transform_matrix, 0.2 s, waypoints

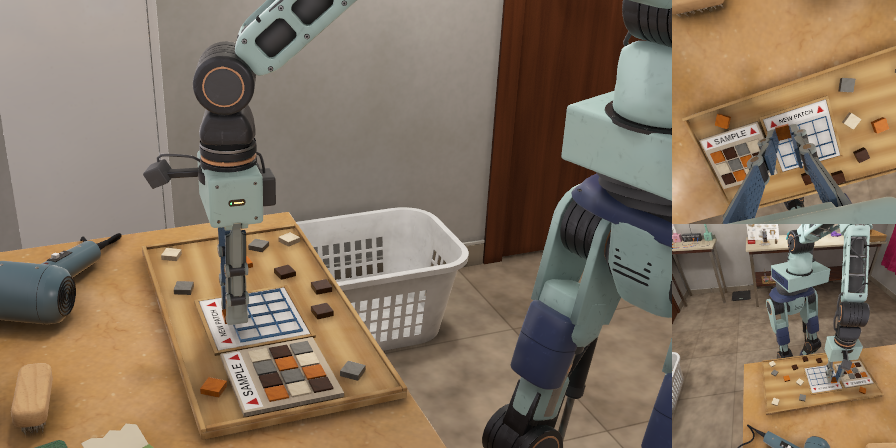R 586 -190 62, 1 0 -100, -39 -92 0, 23. Base. Camera 1099 660 653, -55 -70 -44, -79 62 0
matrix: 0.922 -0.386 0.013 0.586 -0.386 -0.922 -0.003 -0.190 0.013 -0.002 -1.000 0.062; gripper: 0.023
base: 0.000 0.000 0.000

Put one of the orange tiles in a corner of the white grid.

matrix: 0.939 -0.345 0.005 0.576 -0.345 -0.939 0.003 -0.177 0.003 -0.005 -1.000 0.057; gripper: 0.020
